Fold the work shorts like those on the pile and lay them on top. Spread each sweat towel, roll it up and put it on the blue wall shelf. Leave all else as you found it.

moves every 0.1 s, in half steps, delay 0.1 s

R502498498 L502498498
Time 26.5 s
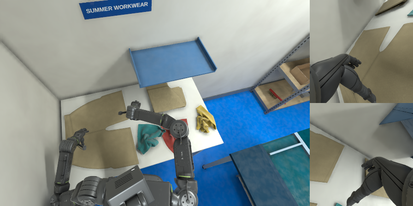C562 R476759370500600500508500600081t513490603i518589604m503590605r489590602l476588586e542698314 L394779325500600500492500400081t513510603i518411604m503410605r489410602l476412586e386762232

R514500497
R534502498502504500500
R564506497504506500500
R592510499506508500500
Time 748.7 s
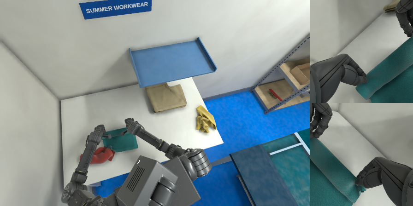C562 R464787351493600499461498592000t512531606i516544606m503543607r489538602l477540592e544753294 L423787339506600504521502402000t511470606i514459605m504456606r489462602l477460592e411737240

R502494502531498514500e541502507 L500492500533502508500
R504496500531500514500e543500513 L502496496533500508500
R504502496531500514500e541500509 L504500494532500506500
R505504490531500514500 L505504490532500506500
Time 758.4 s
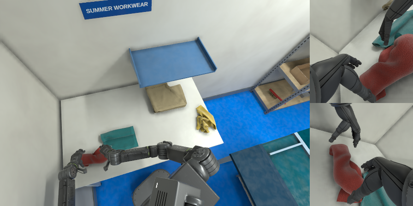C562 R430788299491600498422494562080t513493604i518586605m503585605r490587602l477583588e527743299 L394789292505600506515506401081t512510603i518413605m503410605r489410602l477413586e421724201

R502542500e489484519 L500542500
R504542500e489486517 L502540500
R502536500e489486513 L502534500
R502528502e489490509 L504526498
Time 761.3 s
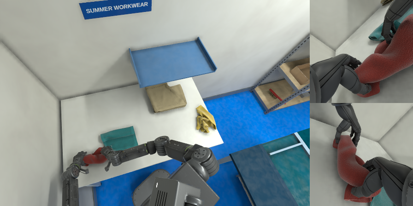C562 R430797299491600498422494562045t513511605i517570606m503567606r490567602l477560592e525739303 L394798292505600506515505401055t513489604i517413605m503430605r489426602l477435592e424728204

Rt500504500i500496500m500495500r500495500l500495500 Lm500505500r500505500l500505500
Rt500504500i500495500m500494500r500495500l500495500 Lt500497500m500505500r500505500l500505500
Rt500504500i500495500m500494500r500495500l500495500 Lt500497500m500505500r500505500l500505500
Rt500505500i500494500m500494500r500495500l500495500 Lt500497500m500505500r500505500l500505500
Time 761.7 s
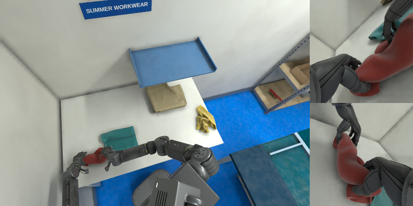C562 R430797299491600498422494562034t513515605i517565606m503560606r490561602l476554592e525739303 L394798292505600506515505401048t513485604i517413605m503436605r489433602l477442592e424728204

Rt500505500i500494500m500494500r500495500l500495500 Lt500497500m500505500r500505500l500505500
Rt500505500i500494500m500494500r500495500l501495500 Lt500497500m500505500r500505500l500505500
Rt500505500i500494500m500494500r500495500l501495500 Lt500496500m500505500r500506500l500505500
Rt500505500i500493500m500494500r500495500l500495500 Lm500505500r500506500l501505500
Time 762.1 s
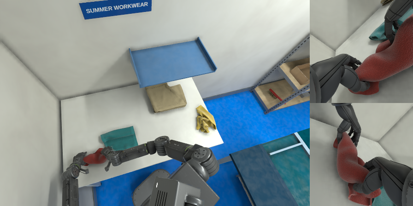C562 R430797299491600498422494562022t513520605i517558606m503553606r490555602l477548592e525739303 L394798292505600506515505401042t513482605i517413605m503442605r489439602l476448592e424728204

Rt500506500i500493500m500494500r500495500l500495500 Lt500496500m500506500r500506500l501505500
Rt500506500i500493500m500494500r500495500l500495500 Lt500496500m500506500r500506500l500505500
Rt500507499i500493499m500493499r500495500l500496500 Lt500495500m500506500r500506500l500505500
Rt500508499i500492499m500493499r500495500 Lt500495500m500507499r500506500l500505500
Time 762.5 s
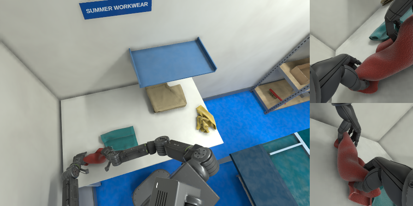C562 R430797299491600498422494562012t513524605i517550606m503547607r490549602l476542592e525739303 L394798292505600506515505401036t513479605i517413605m503447606r489447602l477454592e424728204

Rt500504499i500492499m500492498r500494500 Lt500495500m500507499r500506500l500505500
Rm501492498r500494500 Lt500493500m500508499r500506500
Rt500507499i500495499m501496498r500494500 Lt500492499m500508499r500506499
Rt501515496i500494497m501496497r500495500 Lt500495499m500505498r500504500
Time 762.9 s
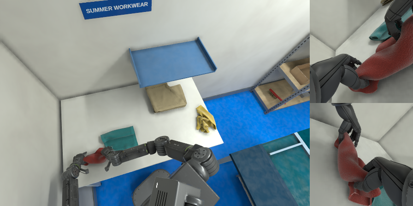C562 R430797299491600498422494562010t513522606i518546606m503543607r490542603l476540592e525739303 L394798292505600506515505401033t513478606i517413605m503451607r489454603l476459592e424728204

Rt501522493i499491496m501494496 Lt500488497i500505502m501506497r500486499l499486501
Rt502526491i499488495m501492496r500498499 Lt501481494i500509502m501508496l501479500
Lt501477492i500510502m501509495
Li500507501m501509496
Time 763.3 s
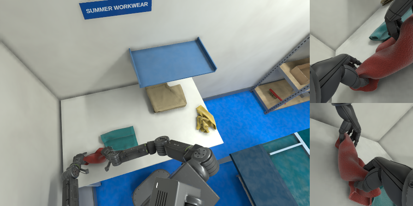C562 R430797299491600498422494562007t513525605i518546606m504544607r489539603l476540592e525739303 L394798292505600506515505401022t514471604i517420607m503452607r489443602l476444593e424728204

hold
Re494494504
hold
R502498500
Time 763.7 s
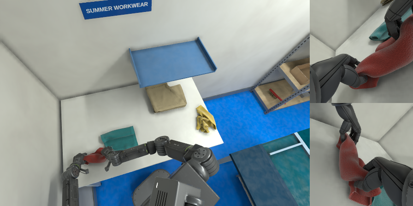C562 R430797299491600498422494562007t513525605i518546606m504544607r489540603l476540592e524739304 L394798292504600506515505401017t514468603i517425607m503451607r489441602l477439592e424728204

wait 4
R504498500
hold
hold
R502498500
hold
hold
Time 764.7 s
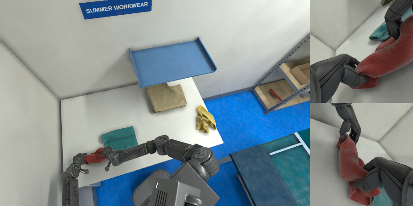C562 R430797299491600498422494562007t513525605i518546606m504544607r489540603l476540592e524739304 L394798292504600506515505401017t515468603i517425607m503451607r489441602l477439592e424728204

hold
hold
hold
R504496500
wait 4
L502500500
hold
hold
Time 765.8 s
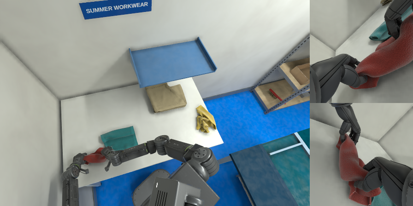C562 R430797299491600498422494562007t513525605i518546606m504544607r489540603l476540592e525739304 L394798292505600506515505401017t515468603i517425607m503451607r489441602l477439592e424728204

R502498500
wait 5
R504492502500502500500 L504490500
R506482504500506500500 L504482500
R508472505500510502500 L502470500500498500500
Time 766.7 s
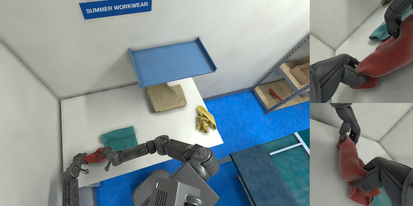C562 R430796300491600498422494563007t513525605i518546606m504544607r489540603l476540592e525739305 L394797292505600506515505401017t515468603i517425607m503451607r489441602l477439592e423727204

R511464507500514502500 L502460500500496500500
R511458509500516502500 L502454502
R511456509502516502500 L502452502500496500500
R511456511502518502500e499492510 L502452502500496500500
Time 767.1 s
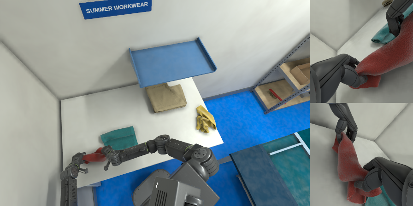C562 R431790301490600499427494568007t513525605i518546606m504544607r489540603l476540592e526739306 L394791292504600506517505402017t515468603i517425607m503451607r489441602l477439592e422725201

R513456511502518500500 L502452502500494500500
R513456513500518500500 L502452502500494500500
R513456515500516500500 L502452504502494500500
R511456513500516500500e493486515 L502452504502494502500
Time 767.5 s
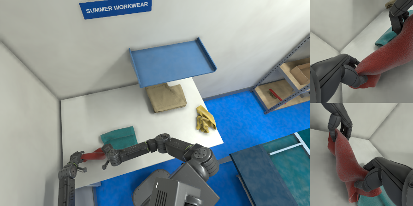C562 R432783303490599501435493575007t513525605i518546606m504544607r489540603l476540592e526738307 L394784293504600507519506402017t515468603i517425607m503451607r489441602l477439592e420722199

R507456510500516500500e474446552 L500454504502494502500
R504460502500512502500e454400582 L500460504
R509470509500512500500e446372590 L500468504500496500500
R513484515500510498500e460396563
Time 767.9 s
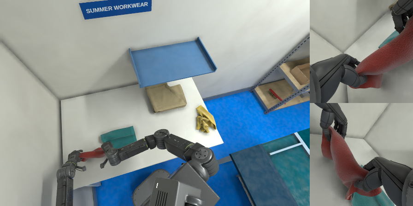C562 R433776304489599502441492580007t512525605i518546606m504544607r489540603l476540592e520726318 L394777294503600508522507403017t515468603i517425607m503451607r489441602l477439592e419721198

R513492515 L502488500
hold
hold
hold
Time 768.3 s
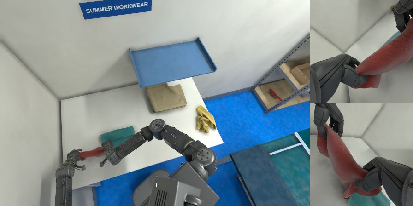C562 R434775306490599502444493582007t512525605i518546606m504544607r489540603l476540592e518718322 L394775294503600508523507403017t515468603i517425607m504450607r489441602l477439592e419720198

hold
hold
hold
hold
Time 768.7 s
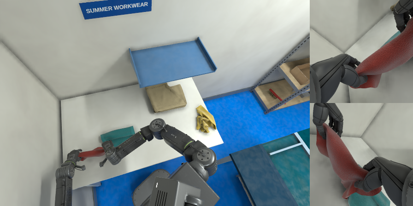C562 R434775306490600502444493582007t512525605i518546606m504544607r489540603l476540592e518718322 L394775294503600508523507403017t515468603i517425607m504450607r489441602l477439592e419720198

hold
hold
hold
hold
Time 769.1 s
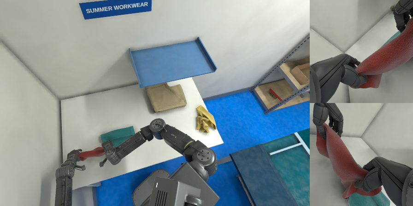C562 R434775306490600502444493582007t512525605i518546606m504544607r489540603l476540592e518718322 L394775294503600508523507403017t515468603i517425607m504450607r489441602l477439592e419720198

hold
hold
R502502504 L498500506
R501504508502500502500 L497500514
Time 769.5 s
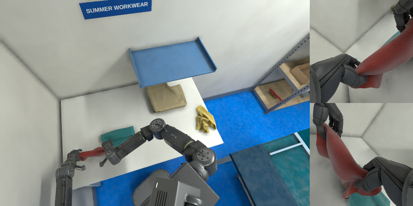C562 R434775306490600502444493582007t512525605i518546606m504544607r489540603l476540592e518718322 L394775294503600508523507403017t515468603i517425607m504450607r489441602l477439592e419720198

R501512508 L492502525502500500500
R502520504504500502500 L490504533
R504526498504498504500 L488510535502500502500
R507528491 L490518531502500502500
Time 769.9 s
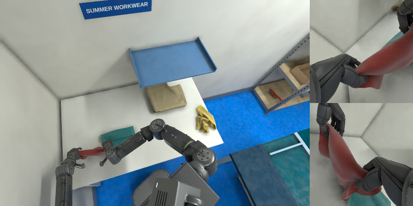C562 R434777307489599503444491582007t512526605i518546606m504544607r489540603l476540592e518719321 L392776298504600509523507403017t515468603i517425607m504450607r489441602l477439592e419721203

R509528485 L493528521
R511526481502500502500 L497536512
R510524477t502523492 L500538500500498502500
R512522475 L503538490500496502500
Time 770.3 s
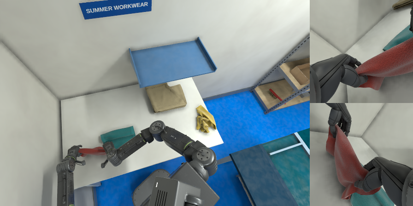C562 R434782305488599505444489582007t513526605i518547606m504544607r489540603l476540592e518722319 L391780302504600509523508403018t515468603i517425607m504450608r489441602l477439592e421723207

R512522475 L506534477
R512520473 L510528469500496500500
R514520473502500502500e497510488 L511524463498496500500
R514518471 L513520461
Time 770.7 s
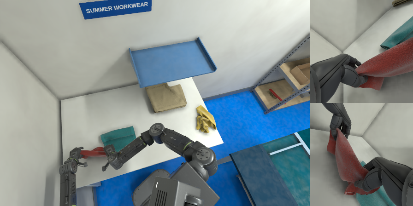C562 R435786301488599505444489582007t513526605i518547606m504545607r489540603l476540592e517724316 L392786298503600509524508403018t516468603i517425607m504450608r489441602l477439592e422725204

R514518473 L513520459
R514518473 L513518459498496500500
R512518473500498500500 L515518461
R512518473 L515518461
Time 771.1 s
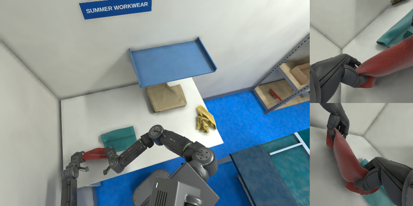C562 R437789297488599506444488582007t513526605i518547606m504545607r489540603l476540592e517726314 L394789292503600508526507404017t515468603i517425607m504450608r489441602l477439592e422726198

R512518473 L515520461498498500500
R512518473500498500500 L515520459e500494472
R512518473 L515518459498498500500
R512518471500498502500e507520481 L515518459498498498500
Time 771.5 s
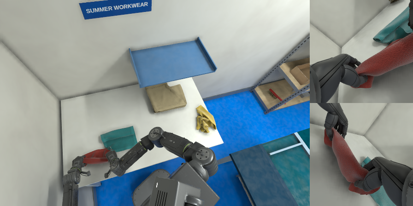C562 R438792293488599506443488582007t513526605i518547606m504545607r489540603l476540592e517728312 L396793285503600508527507404017t515467603i517425607m504450608r489441602l477439592e423725192

R512518471e511526479 L515518461496498498500
R512516473500498502500e510526477 L515518461496498498500
R510514475e511524479 L516516467
R509510481e509520481 L512512473
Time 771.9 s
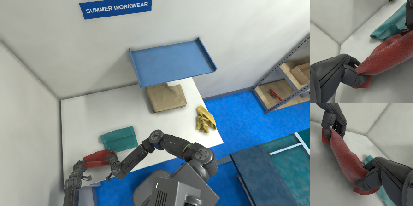C562 R440795288487599506443488581007t513526605i518547606m504545607r489540603l476540592e519732308 L398796279504600506528505404017t515467603i517425607m504450607r489441602l477439592e423725188

Re507514487 L509506483498500500500
R504502494
hold
hold
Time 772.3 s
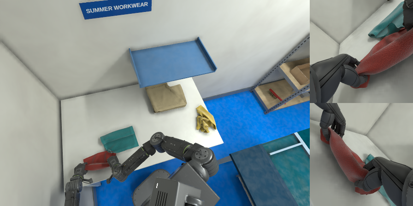C562 R440796286487599506443488581007t513526605i518547606m504545607r489540603l476540592e520734307 L399797276504600505528504404017t515467603i517425607m503450607r489441602l477439592e424724186

R504498500
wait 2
R500498504t502519494i499491497m499494497r500502500l499503501 L502500504t499491496m500507496r500498501l500498500
R497498508t500502499i500506500m498509500r499512502l496514503e504506496 L501500508t498507501i500499499m500493499r500491501l499491500
R495498508t500483500i500523500m499526499r497531501l499531501e506510494 L499498510t497526502i500497498m500478499r500485501l499484499
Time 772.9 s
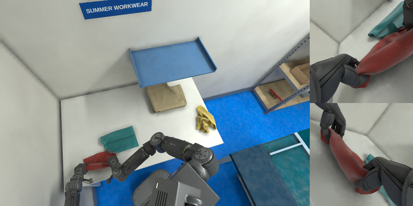C562 R440796287487599506442487581009t513526605i518549607m503547607r489544603l475545593e520734307 L399797277504600505528504404018t515468603i517425607m503449607r489438603l477436592e424725187

R497498508t500476500i499527499m500529499r500530500l502529499e507512491 L499498510t497532502m500475499r501485500l500485498
R496498506t500476499i499523498m501522498r501519498l503521497e507510491 L501498510t498528500r501489499
R498498506t500488499i500511498r502510498l502510497e507510491 L501498508t500513499m500489499r500494499
R498498506i500503499m500503499r501506499l501506498e507510491 L501498508m500495499
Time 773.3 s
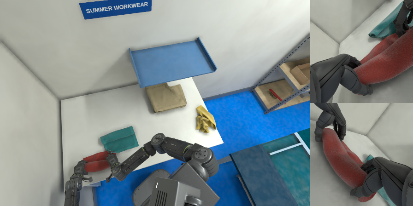C562 R439796288487599506442488581061t513502605i518576605m503576606r489573603l476574592e521736305 L399797278504600505528504404065t512500605i517422605m503424606r490422602l477421590e424725188

R498498506e505510492 L501498508l500499500
R498498506e504506494 L501498508
R498498506 L501498508
R498498506 L501498508
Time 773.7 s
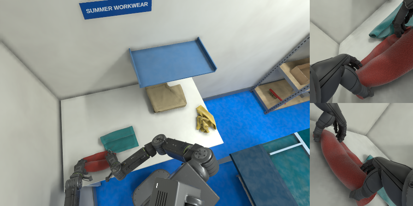C562 R438796289487599506443488581062t512502605i518577605m503576605r489577602l477578591e522737305 L398797280504600505528504404066t513500605i517422605m503421605r489421602l477421590e424726190

R498500504 L501498508
R496498504
R496498506 L502498506
R496498506 L502498504
